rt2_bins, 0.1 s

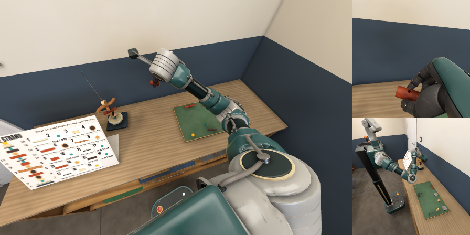R 571 -163 322, 30 27 -92, 76 -65 6, 7, tips 15 31 125, 15 63 126, 7 44 65, -10 41 59, -21 40 53. Base. Head -28 55. Camera 118 -37 687, 51 -27 -82, -46 -89 0

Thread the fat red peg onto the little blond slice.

0 135 143 137 128 128 137 255 128 128 128 128 128 128 128 128 128 128 128 128 128 128 128 128 128 128 128 128
